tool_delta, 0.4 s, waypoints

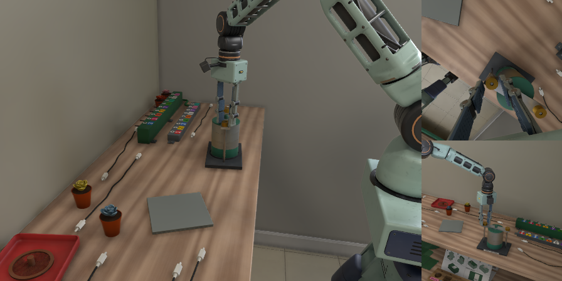R 61 371 1022, 0 100 -1, -70 1 71, 37. Base. Camera 1391, 1 40 92, 100 -3 0

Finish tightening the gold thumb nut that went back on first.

R501500499500500401500 B500500500
